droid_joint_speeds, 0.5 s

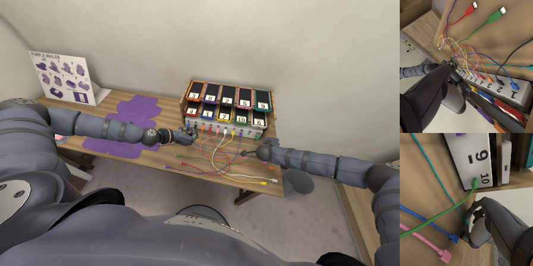R joints 64 38 -110 93 10 -77 75, 550 -282 4, 8 -58 -81, 100 5 7, 4, tips 17 33 106, 19 60 108, 7 44 64, -10 41 57, -22 40 52. L joints 75 61 -118 119 -35 -15 -7, 493 145 133, 94 -28 -21, 35 77 53, 0, tips 22 -44 80, 18 -48 125, 6 -44 75, -10 -40 66, -22 -39 60. Torso joints 767. Base. Head 14 55. Camera 121 17 667, 56 14 -82, 24 -97 0

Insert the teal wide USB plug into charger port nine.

[0.08, 0.03, -0.03, 0.08, 0.05, -0.03, -0.01, 0.99, -0.002, -0.010, 0.004, -0.002, 0.007, 0.003, 0.000, 0.003, 0.002, -0.002, 0.004, 0.000, -0.001, 0.001, 0.001, 0.01, 0.00, 0.00, 0.00, 0.01, 0.00, 0.00, 1.00, 0.000, 0.000, 0.000, 0.000, 0.000, 0.000, 0.000, 0.000, 0.000, 0.000, 0.000, 0.000, 0.000, 0.000, 0.000, -0.001, 0.000, 0.000, 0.000, 0.00, 0.00]
